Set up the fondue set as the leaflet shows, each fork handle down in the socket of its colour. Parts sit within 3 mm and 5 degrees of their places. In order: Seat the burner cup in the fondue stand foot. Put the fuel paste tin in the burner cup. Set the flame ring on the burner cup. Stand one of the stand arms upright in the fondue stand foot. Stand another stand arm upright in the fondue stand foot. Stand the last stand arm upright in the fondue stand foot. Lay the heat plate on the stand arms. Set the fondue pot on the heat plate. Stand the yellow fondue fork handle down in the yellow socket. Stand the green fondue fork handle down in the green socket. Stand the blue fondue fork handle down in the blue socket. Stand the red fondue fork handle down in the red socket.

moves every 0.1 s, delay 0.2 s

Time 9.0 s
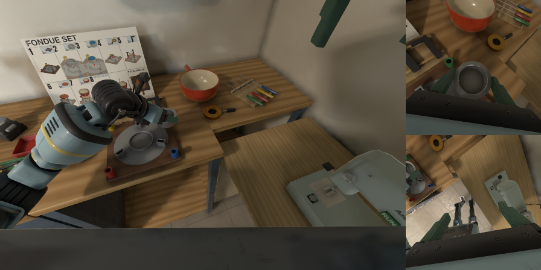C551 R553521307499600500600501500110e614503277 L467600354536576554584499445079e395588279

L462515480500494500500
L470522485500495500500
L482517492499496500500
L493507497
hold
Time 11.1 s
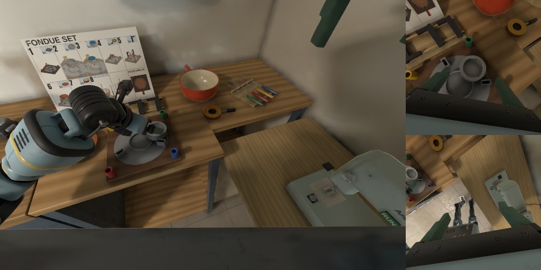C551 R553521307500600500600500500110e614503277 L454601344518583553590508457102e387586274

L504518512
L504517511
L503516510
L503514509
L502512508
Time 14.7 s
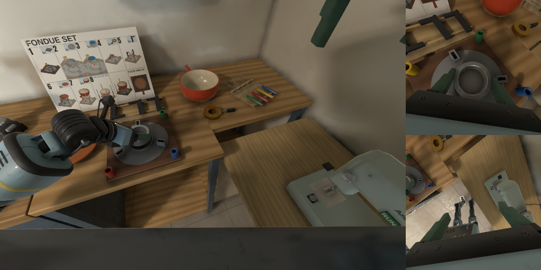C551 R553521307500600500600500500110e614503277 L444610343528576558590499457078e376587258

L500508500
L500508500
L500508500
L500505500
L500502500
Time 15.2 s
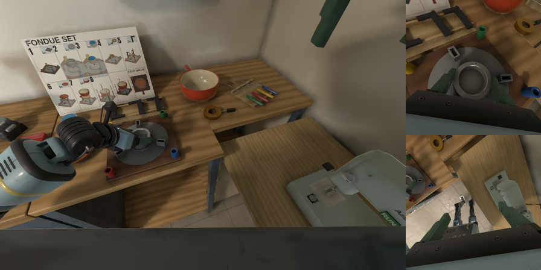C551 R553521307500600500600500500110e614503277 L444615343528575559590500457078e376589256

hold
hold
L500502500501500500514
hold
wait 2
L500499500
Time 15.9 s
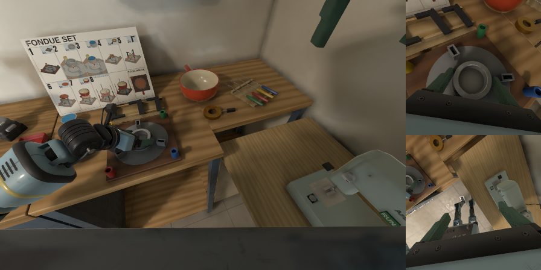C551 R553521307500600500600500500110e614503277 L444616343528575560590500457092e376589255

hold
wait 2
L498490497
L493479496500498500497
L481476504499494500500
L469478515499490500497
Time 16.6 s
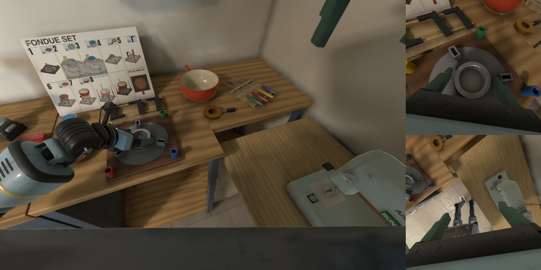C551 R553521307500600500600500500110e614503277 L443613342528575560591500458092e376589255

L459482521500488500500
L454487521500486500500
L452491519499486500500
L450493517499486500496
L449494516500486500500
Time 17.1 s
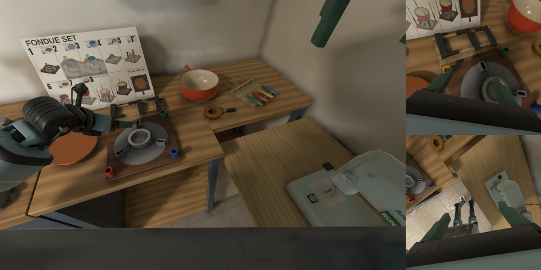C551 R553521307500600500600500500110e614503277 L423603351515575564598500478088e372582256

L449495514500485501500
L449497513500485501500
L448498512500486500500e494490498
L448499509500486500500
L449501506500486500500
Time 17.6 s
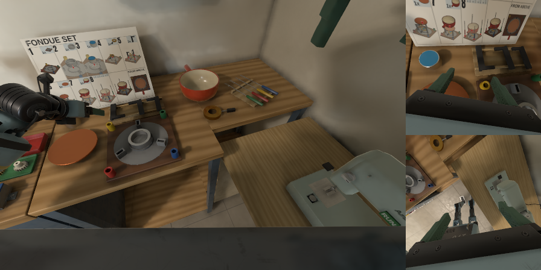C551 R553521307499600500600501500110e614503277 L395600360497576565600500505084e369578255

L452506502500486500500
L458509497500487501500
L469509495500490501500
L480507496499494500500
L490504498500497500500
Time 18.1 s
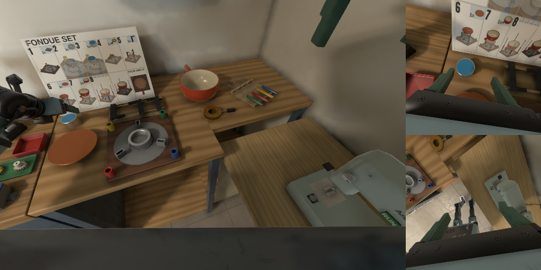C551 R553521307500600500600500500110e614503277 L369603361480576562595500530084e366574252

L497501499
hold
hold
hold
L499508506
L497515512
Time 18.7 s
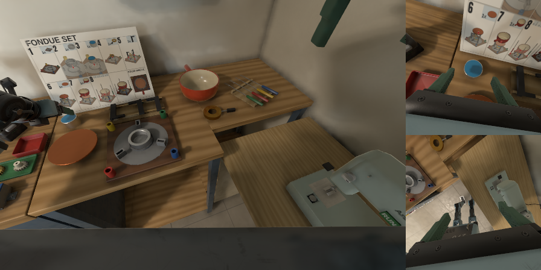C551 R553521307500600500600500500110e614503277 L365604360478576561594500534084e365574251

L497517514499500500500
L496515513
L496513511
L497512510
L497511509
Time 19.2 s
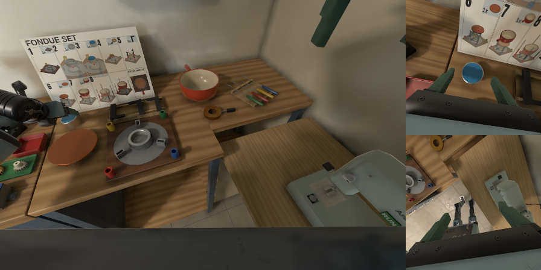C551 R553521307500600500600500500110e614503277 L364611365478577560594500534084e369578256

L497510507
L498506504
hold
hold
L500500500500500500469
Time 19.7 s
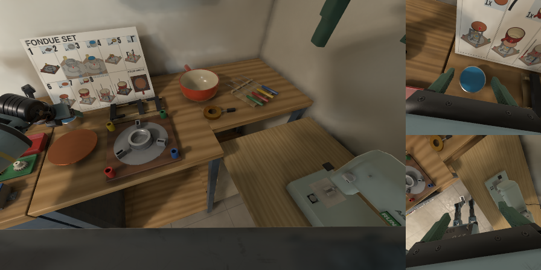C551 R553521307500600500600500500110e614503277 L362617370478577560594500534084e372580259

L500500500
hold
hold
hold
hold
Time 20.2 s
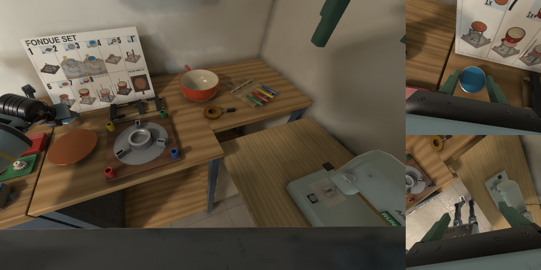C551 R553521307500600500600500500110e614503277 L362617370478577560594500534058e372580260

L500500500500500500493
L500500500500500500504
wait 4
L502488500500501500500
L507475498500502500500
L520469494501506500500
L535471489500511500500
L545477485500514500500
L549483484500514500500
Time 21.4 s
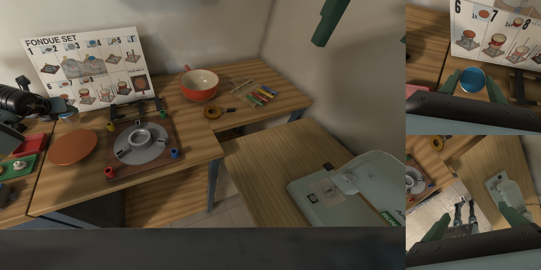C551 R553521307500600500600500500110e614503277 L369606368482576562596500528058e370577259

L552489484500514500500
L553491483499515500500
L553493483499515500500
L553494483500514499500
L554496483500514499500
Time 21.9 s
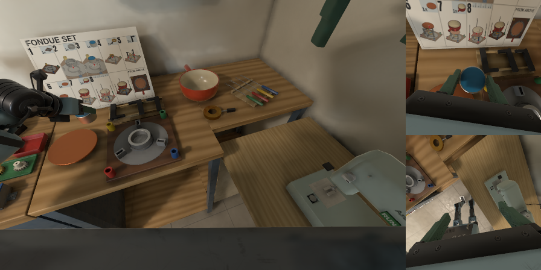C551 R553521307500600500600500500110e614503277 L396598359499577564600501501058e368575255

L554498483500514500500
L553500483500514500500
L552502483500514499500
L549507484500513499500
L543511485500512500500
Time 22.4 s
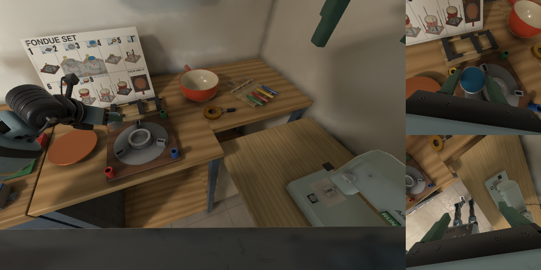C551 R553521307500600500600500500110e614503277 L426597349516576562597501474058e370579257

L531512489500510500500
L520509493500507500500
L510505496
hold
hold
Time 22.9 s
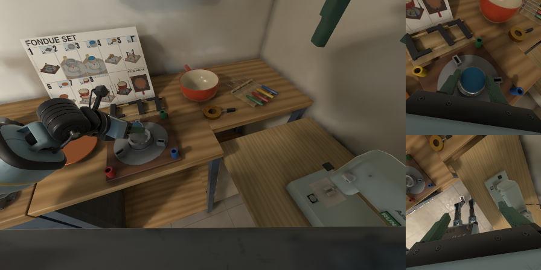C551 R553521307500600500600500500110e614503277 L444602343527576558590500457058e375584260

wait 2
L500504501
L500509501499500499500
L500510501
L500509500
L500510500
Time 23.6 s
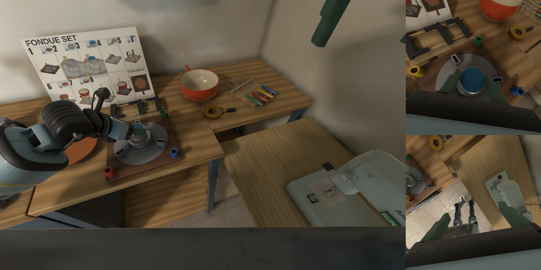C551 R553521307500600500600500500110e614503277 L444604343528577558590500457058e376585260

L500511500
L500511500
L500510500
L500506500
hold
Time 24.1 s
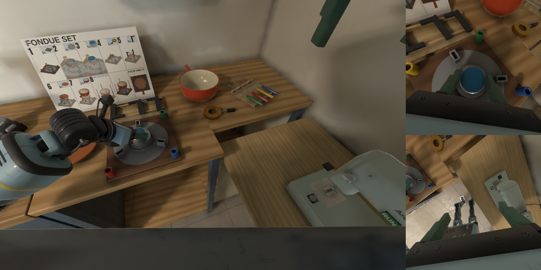C551 R553521307500600500600500500110e614503277 L444610343528577558590499457058e376587258

hold
L500501500500500500514
hold
hold
hold
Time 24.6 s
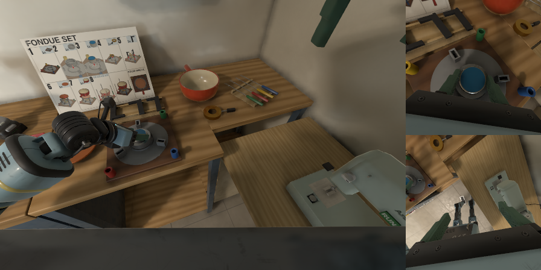C551 R553521307500600500600500500110e614503277 L444612343528577558590500457066e376588257

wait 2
L501488499
L504478501501500499509
L517479514502500498500
L532487528503501496515
L542493533503502496500
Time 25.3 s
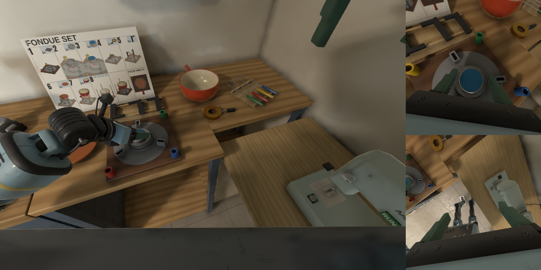C551 R553521307500600500600500500110e614503277 L444607343528576559590499457073e376587259

L545498530501502497508
L547501526500502498500
L548502523500503498505
L549503521500503499500
L549504520500502500500
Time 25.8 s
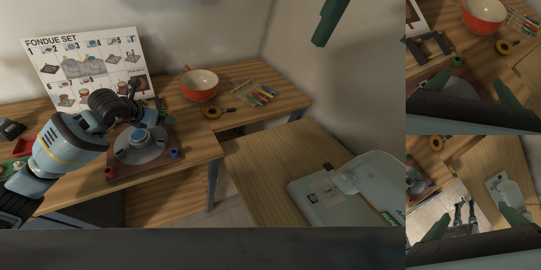C551 R553521307500600500600500500110e614503277 L467603359535572560589495454096e396592276

L549505519499502502500
L548506518499501503500
L545507517499500504500
L540509516498500504500
L529508512498499504500
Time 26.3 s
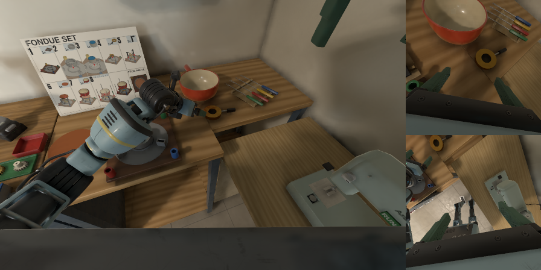C551 R553521307500600500600500500110e614503277 L494606370536574557587496451101e420590290

L518506508499499503500
L508503504
hold
hold
hold
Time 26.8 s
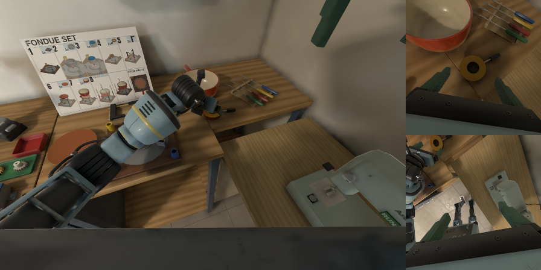C551 R553521307500600500600500500110e614503277 L508609375531577555587500451101e435585295

hold
L503508505
L506515511
L507517512
L506515512
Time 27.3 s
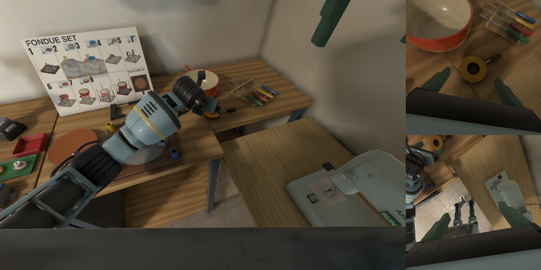C551 R553521307500600500600500500110e614503277 L509612377531577555587500451101e436586295

L506514511
L505512509
L505511508
L503510507
L502506504
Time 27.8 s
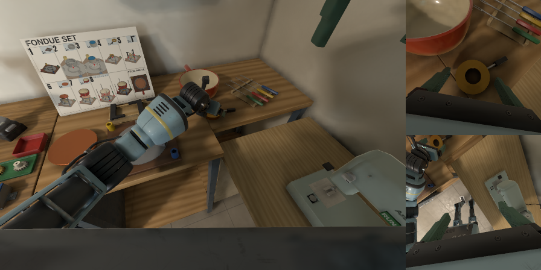C551 R553521307500600500600500500110e614503277 L512620383531577555587500451101e443584296

hold
hold
L500499500500500501470
L500500500
L500500500
hold
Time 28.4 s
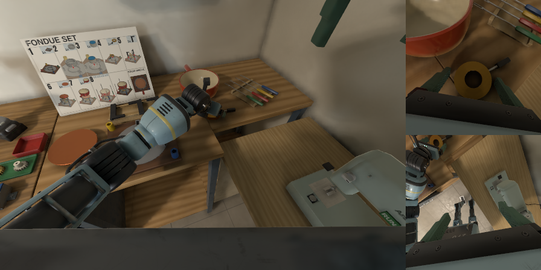C551 R553521307500600500600500500110e614503277 L513622385531577555587500451101e445584296

hold
hold
hold
L500500500500500500490
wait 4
L499489499
L496477498500502499500
L489472493500509499500
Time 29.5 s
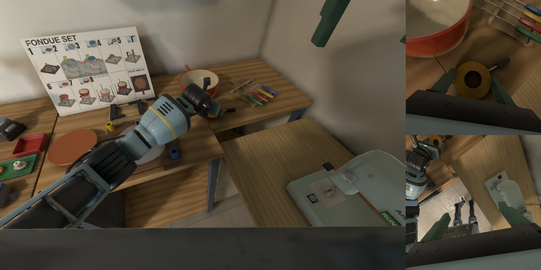C551 R553521307500600500600500500110e614503277 L513622385530578555587501451079e445583296

L481475488500515500500
L476479485500517500500
L474483482500518500500
L472488481500519500500
L470490480500519500500
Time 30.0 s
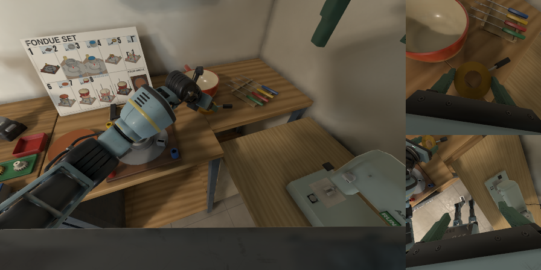C551 R553521307499600500600501500110e614503277 L505609380540577549577500436079e432582297

L469491480499518500500
L470492480499518500500
L469493479500518499500
L469494479500518499500
L468495479500518500500
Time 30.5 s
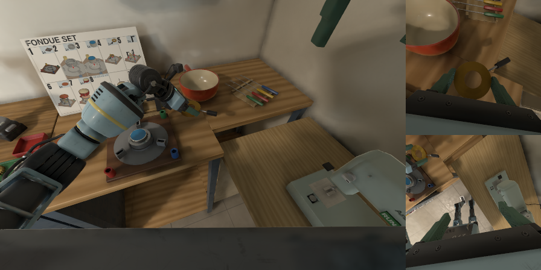C551 R553521307499600500600501500110e614503277 L489603369555578532550500414079e413582293

L468496479500519500500
L468497479499519500500
L468497479499518500500
L467498480500517500500
L467500480500518500500
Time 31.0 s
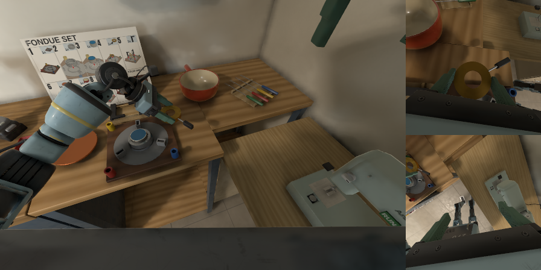C551 R553521307499600500600501500110e614503277 L472600357563577511517500401079e400580288

L467502479500518500500
L469504480500518500500
L472508482499517500500
L476510485499514500500
L483509489500511500500
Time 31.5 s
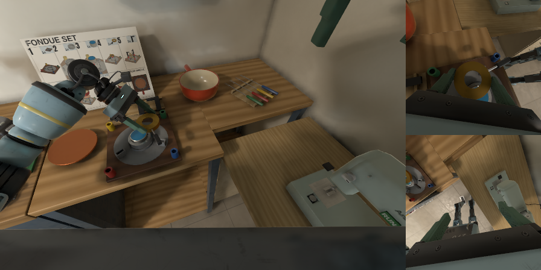C551 R553521307499600500600501500110e614503277 L453601346563577489483500401079e391578283

L489506493500507500500
L495503497500503501500
L498501499
hold
hold
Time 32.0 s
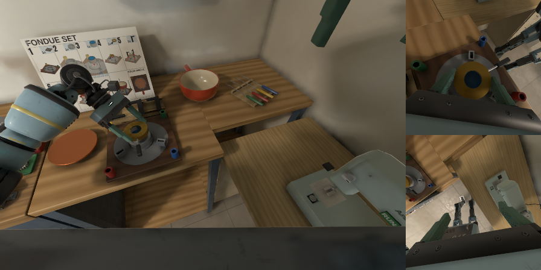C551 R553521307500600500600500500110e614503277 L445605341560577478466499406079e388578281

hold
L501504500
L501509500500501500500
L500510500
L500509501
L500509500
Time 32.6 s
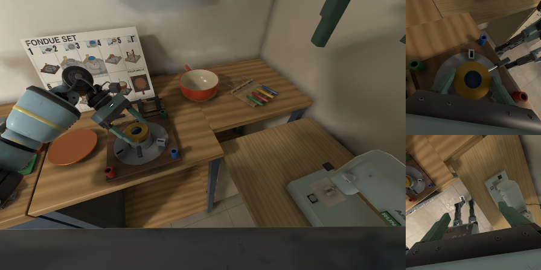C551 R553521307500600500600500500110e614503277 L445607340560577477465499406079e389578281

L500509500
L500506500
hold
L500501500
hold
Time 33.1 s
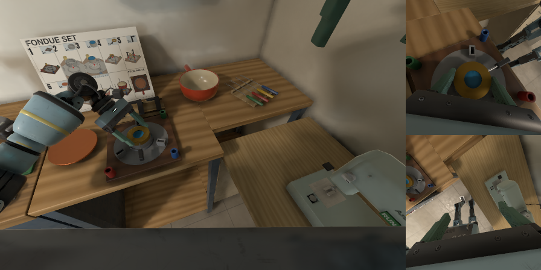C551 R553521307500600500600500500110e614503277 L445611341560577477465500406079e389580280

L500501500500500500513
hold
hold
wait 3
L496490501
L493481502500499500500
